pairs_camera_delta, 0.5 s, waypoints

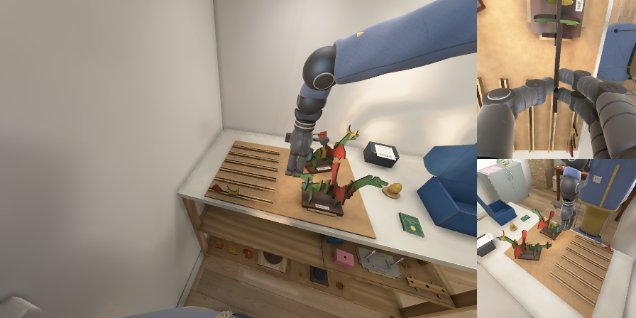R 209 42 614, 1 79 61, -28 59 -76, 0, tips 0 -12 175, 15 10 178, -15 9 177. Base. Camera 580, 0 -77 -64

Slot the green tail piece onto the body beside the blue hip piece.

position x=+0 y=+10 z=+9 thumb thumb_x=+0 thumb_y=+26 thumb_z=-14 index index_x=+0 index_y=-21 index_z=-10 middle middle_x=+0 middle_y=-20 middle_z=-10 | base forward=+0 left=+0 turn_left=+0.0
